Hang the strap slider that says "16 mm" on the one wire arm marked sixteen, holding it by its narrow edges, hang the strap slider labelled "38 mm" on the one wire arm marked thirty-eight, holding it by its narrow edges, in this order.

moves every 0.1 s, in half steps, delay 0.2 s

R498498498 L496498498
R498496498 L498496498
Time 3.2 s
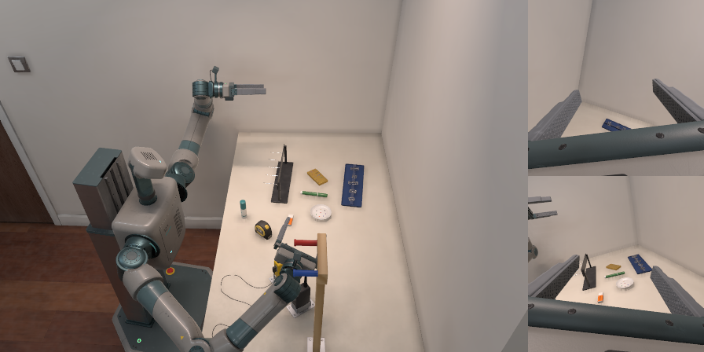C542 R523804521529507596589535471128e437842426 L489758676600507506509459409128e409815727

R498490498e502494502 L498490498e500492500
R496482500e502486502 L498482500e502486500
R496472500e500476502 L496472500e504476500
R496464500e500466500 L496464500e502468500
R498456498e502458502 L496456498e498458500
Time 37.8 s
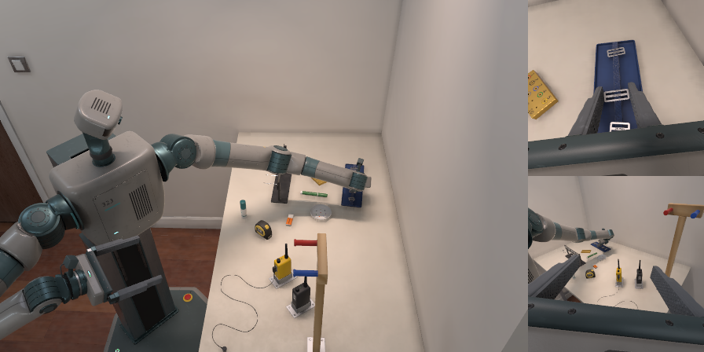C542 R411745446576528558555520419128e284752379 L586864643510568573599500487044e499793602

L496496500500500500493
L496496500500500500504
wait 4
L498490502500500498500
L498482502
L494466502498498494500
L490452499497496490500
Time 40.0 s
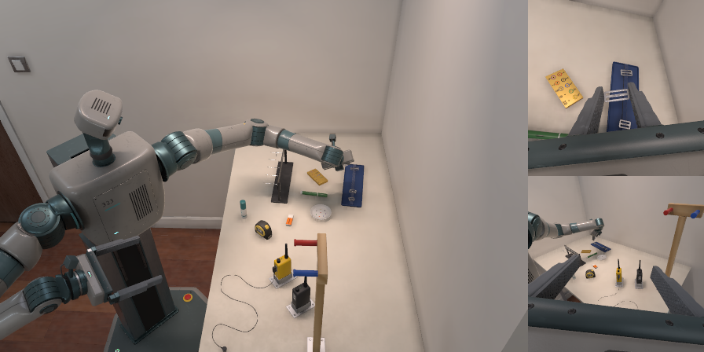C542 R411745446576528559555520419128e284753378 L570833640529572563593463500043e475784637

L376446489456474454500
L365468487452472455500
L357486484448470457500
L353496482444470461500
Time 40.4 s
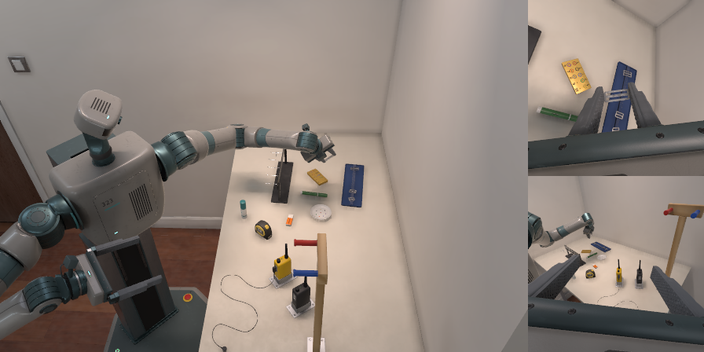C542 R411745446576528559555520419128e284753378 L553821638542575552579442519043e454795643

L351502482440468467500
L351506480437468473500e346570460
L351514480437468479500e331526485
L353524480439468485500e325512484
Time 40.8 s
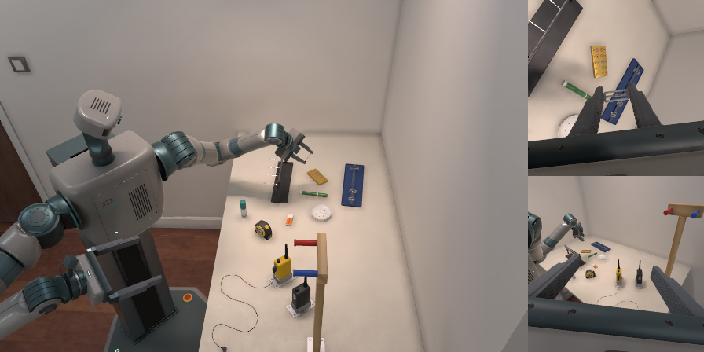C542 R411745446576528559555520419128e284753378 L529819635553577535559437551043e429814637

L357538480439468489500e334526453
L363554481438468493500e348546418
L373570481442468497500e361550398
L383580482446470501500e376542393
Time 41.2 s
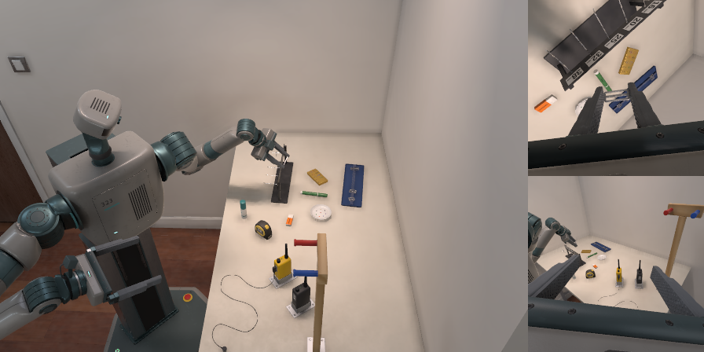C542 R411745446576527559555520419128e284753378 L505822631556581518540454579043e401819633

L399584484452472505500e397532400
L421578486460476508500e424524416
L447568489468482508500e453520437
L472552490480486507500
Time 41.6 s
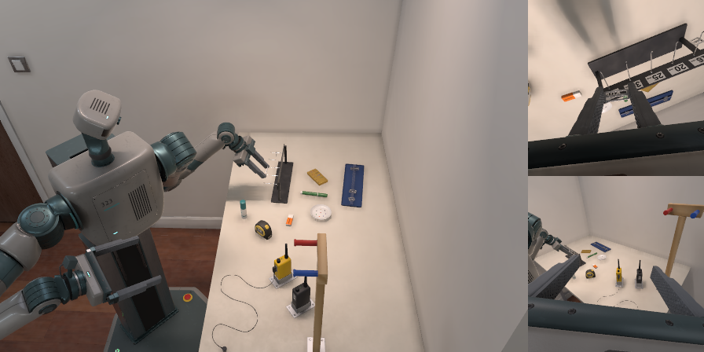C542 R411745446576527558555520419128e284753378 L485834628556583501524483595043e379827615

L494538494486492503500
L506524496
L508514500496498502500
hold
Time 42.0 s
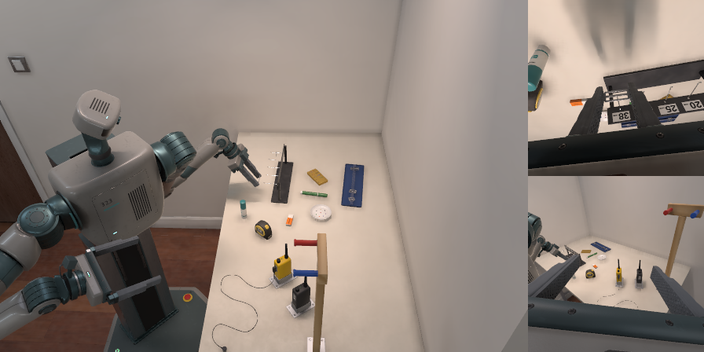C542 R411745446576527558555520419128e284753378 L478844626553585493516498599043e373830606

L504502502
hold
hold
hold
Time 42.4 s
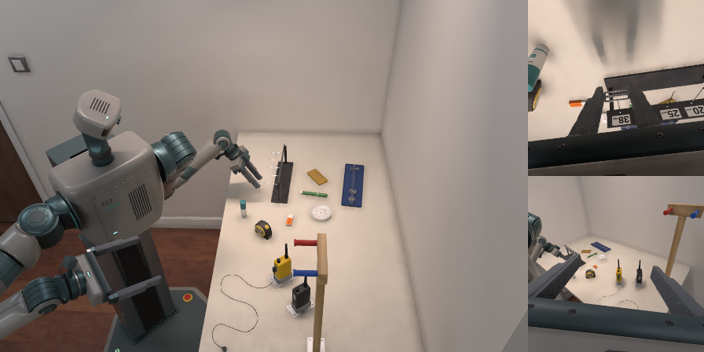C542 R411745446576527558555520419128e284753378 L479846626552585492515500599043e374831606

hold
hold
hold
L502502502
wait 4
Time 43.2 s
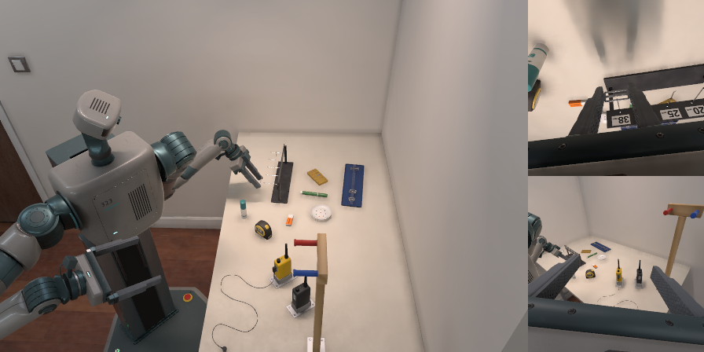C542 R411745446576527558555520419128e284753378 L479846626552585492515500599043e375831606

L502500500
L506502498
L510504497
L512506499
L514506499
L512506501
